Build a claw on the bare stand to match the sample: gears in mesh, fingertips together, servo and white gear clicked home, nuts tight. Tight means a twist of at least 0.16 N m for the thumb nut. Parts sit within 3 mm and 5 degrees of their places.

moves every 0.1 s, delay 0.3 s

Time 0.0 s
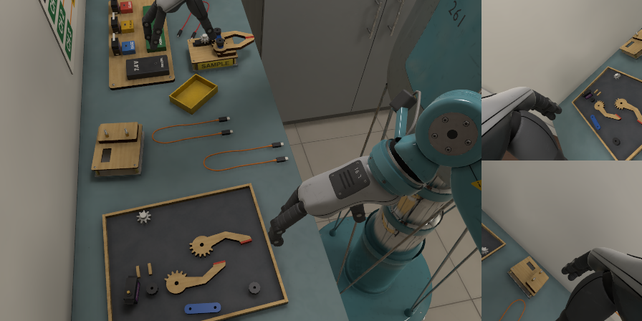C554 R470627417500600500402500480096t515488623i521606624m504606625e541610468 L525624314500600500598500520096t515512623i521394624m504394625e589609267

hold
R500502500 L500502500
R500507500e500508499 L500507500e500510503
R500513500e500516498 L500513500e499519504
R500519500e499523497 L500519500e499526504
R499524500e500525498 L499523500e500528504
R500529500e502527498 L500529500e503530504
R500526500e501526499 L500526500e502528503
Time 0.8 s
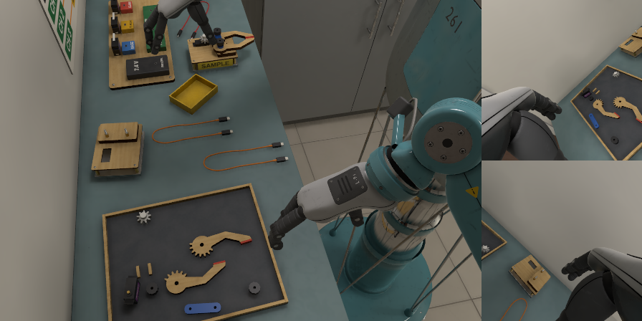C554 R470633417500600500402500480096t515488623i521606624m504606625e541616467 L525629314500600500598500520096t515512623i521394624m504394625e589616268

R500523500e499524499 L500522500e499526502
R500521500e498523499 L500521500e497525502
R500523500e499524499 L500524500e499526502
R500522500e498524499 L500522500e498525502
R500522500e498524499 L500522500e498525502
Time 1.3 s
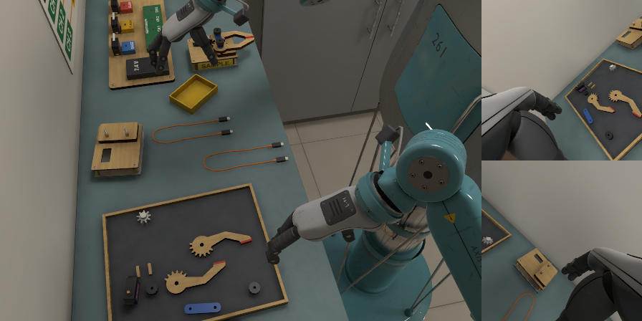C554 R470646417500600500402500480096t515488623i521606624m504606625e541630467 L525642314500600500598500520096t515512623i521394624m504394625e590630269

R500522500e498524499 L500522500e498525502
R500521500e498524499 L500521500e497525502
R500520500e497523499 L500521500e497525502
R500521500e497524499 L500522500e497526503
R500523500e498525499 L500523500e498527503
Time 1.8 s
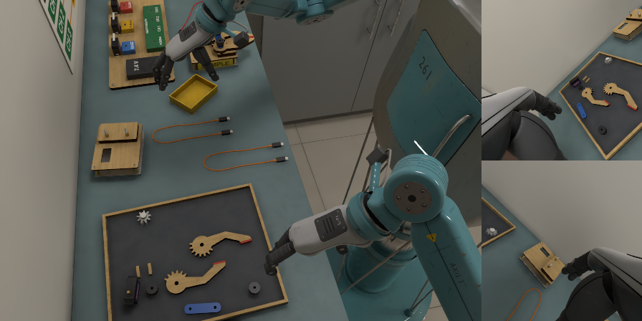C554 R470658417500600500402500480096t515488623i521606624m504606625e541642467 L525654314500600500598500520096t515512623i521394624m504394625e589644270

R500521500e497524499 L500520500e496527503
R500516500e495523499 L500515500e493526504
R500509500e496516498 L500509500e493519504
Le497509504
R500499500
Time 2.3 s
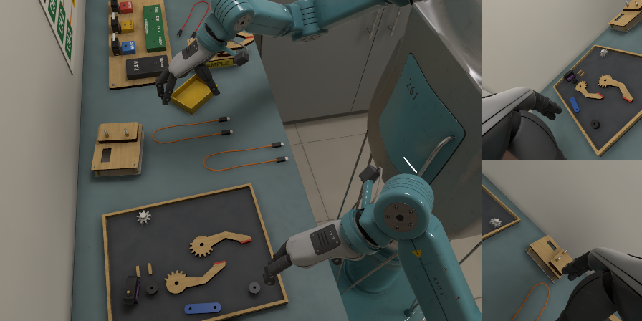C554 R470668417500600500402500480096t515488623i521606624m504606625e539655466 L525665314500600500598500520096t515512623i521394624m504394625e587658272

hold
hold
hold
hold
hold
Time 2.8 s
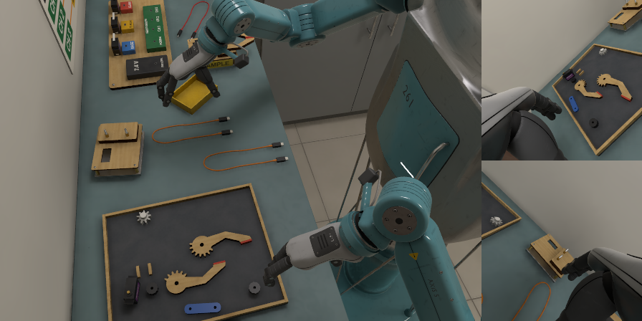C554 R470668417500600500402500480096t515488623i521606624m504606625e539657466 L525665314500600500598500520096t515512623i521394624m504394625e586660273

Ri501500500
Ri502500500m501500500
Ri502500500m502500500
Rm502500500
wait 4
B500499504
B499496514
B499493526
B499489538
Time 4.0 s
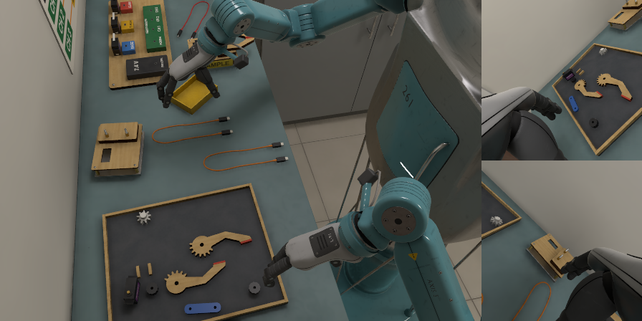C554 R470669417500600500402500480096t515488623i523605624m506606625e538657466 L525666314500600500598500520096t515512623i521394624m504394625e587660273

B499486548
B498484557
B498482565
B499481571
B499480574
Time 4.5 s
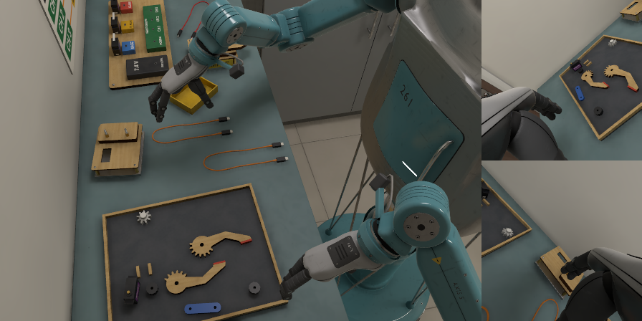C554 R466669403500600500406500467096t515488623i523605624m506606625e525657460 L534666308500600500594500533096t515512623i521394624m504394625e603660276

B498479575
B498479575
B498480572
B499481567
B499483561
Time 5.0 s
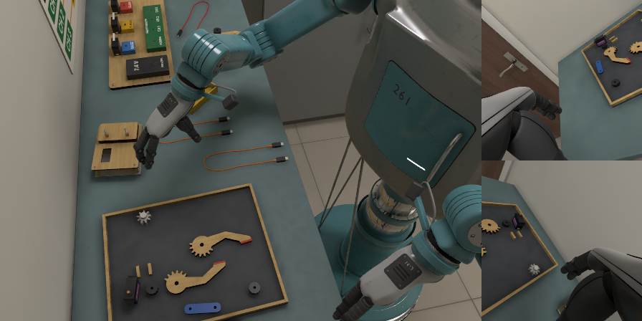C554 R463669373500600500418500442096t515488623i523605624m506606625e504657444 L555666300500600500582500558096t515512623i521394624m504394625e631660289

B499485553
B498488543
B499491531
B499495519
B500498508
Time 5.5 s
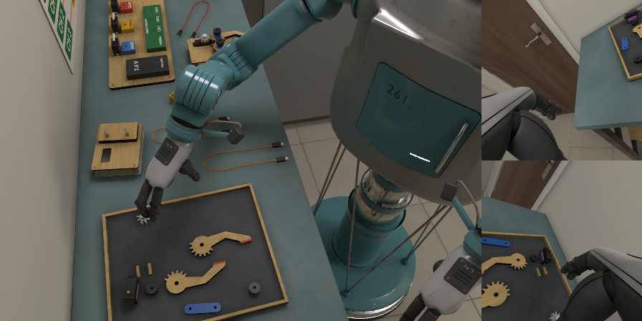C554 R467669348500600500434500425096t515488623i523605624m506606625e492657427 L574666299500600500566500575096t515512623i521394624m504394625e649660304

hold
hold
hold
hold
R500493500
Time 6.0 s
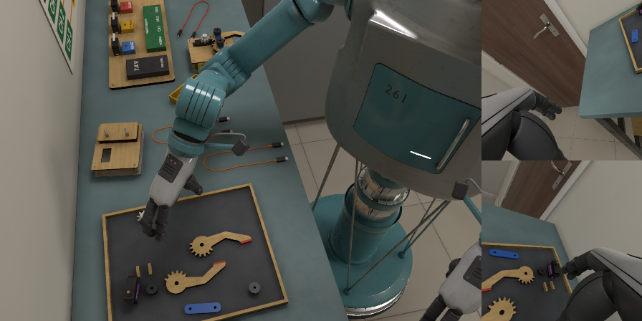C554 R469669343500600500438500422096t515488623i523605624m506606625e490657425 L578666299500600500562500578096t515512623i521394624m504394625e651660307

R500488500
R500490500
hold
hold
hold
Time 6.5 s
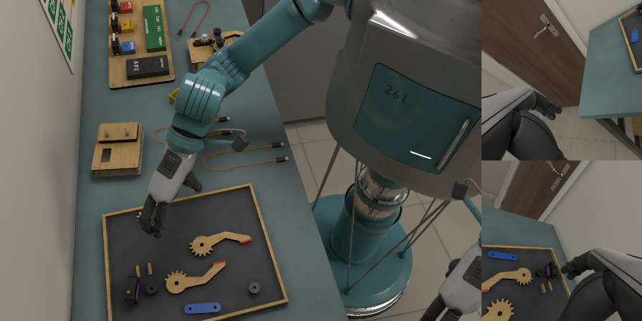C554 R469665343500600500438500422096t515488623i523606624m506606625e489656423 L577666299500600500562500578096t515512623i521394624m504394625e651660307

R501500499
R503498497
R508495493499501499500e495494496
R513492489499501498500e491489495
R518490487498502497500e489485492
R522489485499503496500e488481490
R525489485499505496500e486477489
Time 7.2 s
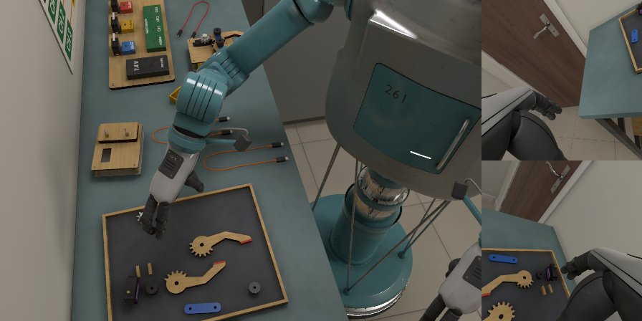C554 R471664341501600499437500422096t515488623i523606624m506606625e487653422 L577666299500600500562500578096t515512623i521394624m504394625e651660307

R525490487500506496500e485473488
R524493491501508496500e484470489
R520495496502511497500e484466491
R516498502502514497500e485464493
R510501507503517498500e486463495
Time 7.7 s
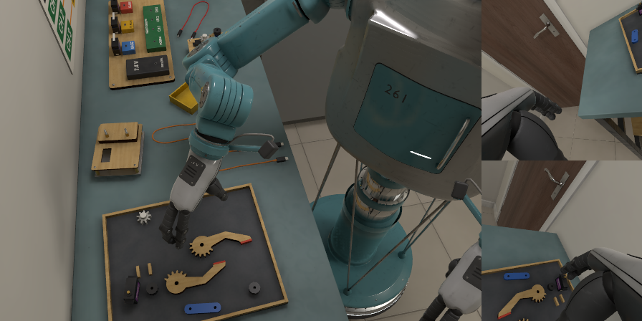C554 R483659333507600498431503427096t515488623i523606624m506606625e480641416 L577666299500600500562500578096t515512623i521394624m504394625e651660307

R503503512503519499500e488462497
R495504516503521501500e490463500
R490504519503522502500e492465502
R486503521502522503500e493466504
R484502521501521503500e495470504
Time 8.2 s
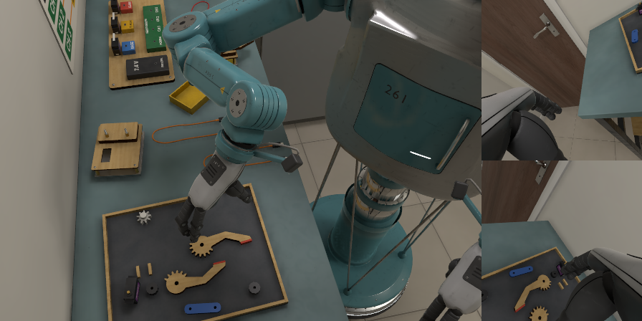C554 R489659337509600500414508450096t515488623i523606624m506606625e473622414 L577666299500600500562500578096t515512623i521394624m504394625e651660307

R483502521501520503500e496475506
R485501519501518504500e498479504
R487500517500515504500e499483503
R490500513500510503500e499488504
R494500507500506501500e500493501
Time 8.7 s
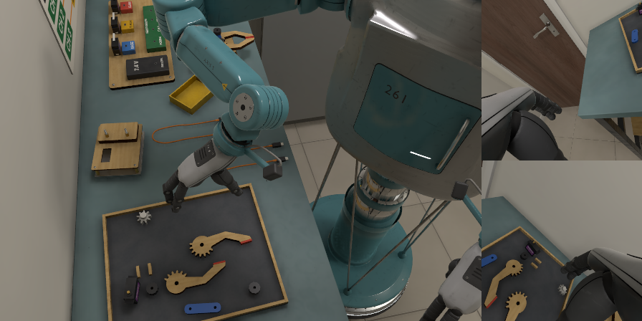C554 R481660347504600500401504486096t515488623i523606624m506606625e471607416 L577666299500600500562500578096t515512623i521394624m504394625e651660307

R497499502
hold
hold
R496497495t500502501i500495501m500498500
R490495488t500507501i500489501m500492500
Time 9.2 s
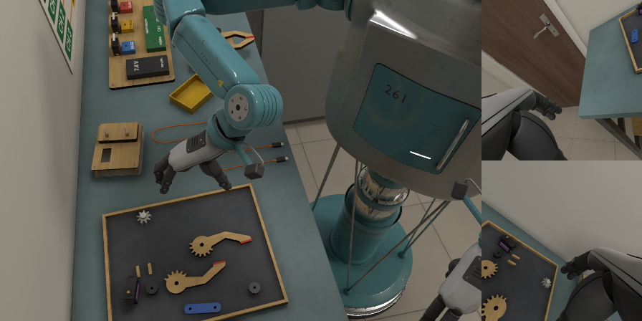C554 R477660352500600500400500500096t515488623i523606624m506606625e471604417 L577666299500600500562500578096t515512623i521394624m504394625e651660307

R483496479t500512501i500486501m500488500
R476499471t500513501i501488500m500488500
R469501462i501489500m500488500
R464500456500500501500i500489500m500488500e510500470
R461500453500500501500t500503498i500489500m500488500e514499464
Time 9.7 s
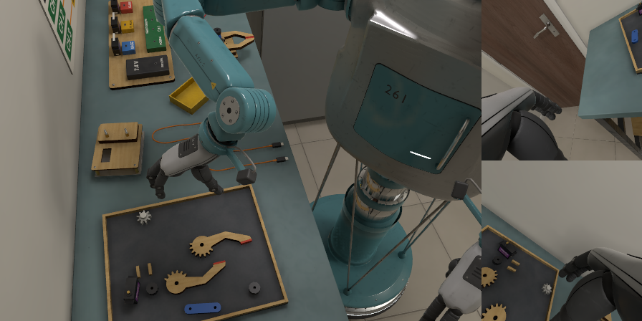C554 R472659346500600500400500500083t515496624i523592626m506596625e472603413 L577666299500600500562500578096t515512623i521394624m504394625e651660307

R461503453t500508499i500488500m500488500e518502460
R464516457t500510500i500490500m500488500e521511461
R469530463t500512500m500493500e524519461
R480541476t500511500m500495500
R491545489t500511500m500497500
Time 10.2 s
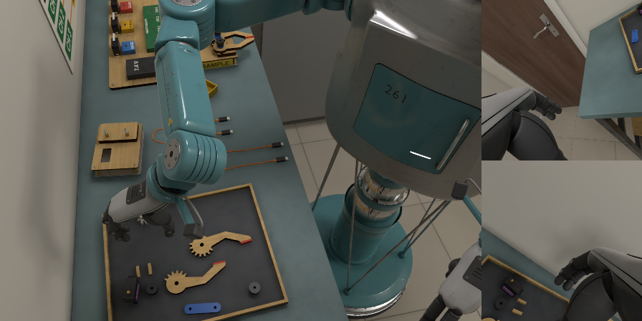C554 R453660323501600501400501500052t515509624i524574626m506577625e480605394 L577665299500600500562500578096t515512623i521394624m504394625e651660307

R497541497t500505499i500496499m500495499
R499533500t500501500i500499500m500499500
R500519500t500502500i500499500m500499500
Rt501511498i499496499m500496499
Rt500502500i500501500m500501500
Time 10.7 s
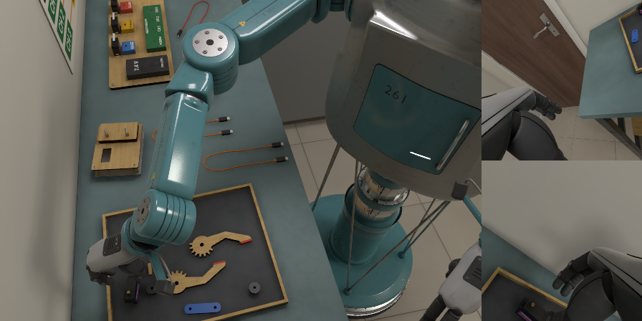C554 R446680315500600501400500500030t515523624i524568625m506569625e487617384 L577665299500600500562500578096t515512623i521394624m504394625e651660307

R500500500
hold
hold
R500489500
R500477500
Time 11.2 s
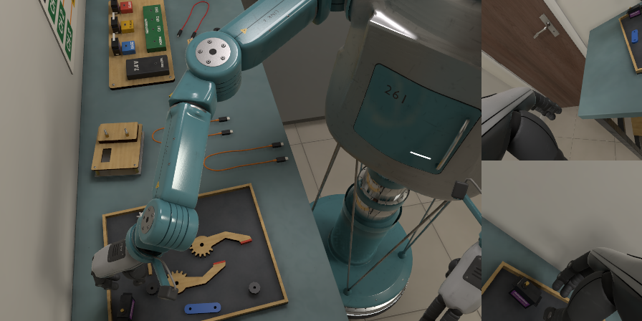C554 R446683315500600500400500500028t515526624i524569625m506569625e488618384 L577666299500600500562500578096t515512623i521394624m504394625e651660307

R500471500
R501471500
R500471500e496482502
R500473500
R500483500
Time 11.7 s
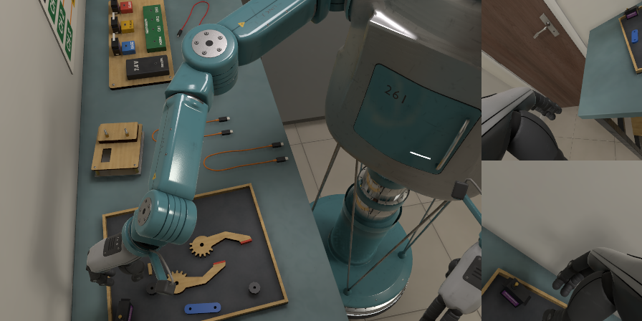C554 R446674314500600500400500500029t515525624i524569625m506570625e485613386 L577666299500600500562500578096t515512623i521394624m504394625e651660307

hold
hold
hold
R501500500
R504500502
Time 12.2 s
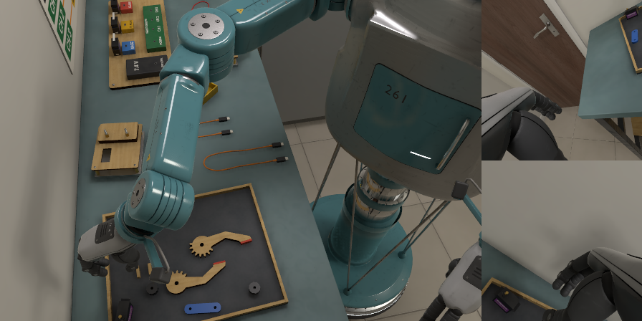C554 R446665314500600500400500500029t515525624i524569625m506570625e484608387 L577666299500600500562500578096t515512623i521394624m504394625e651660307

R509500505500500499500
R514500508
R518500511500501498500
R522499514
R525498518501501498500e490494516
R527497522501501498500e490493517
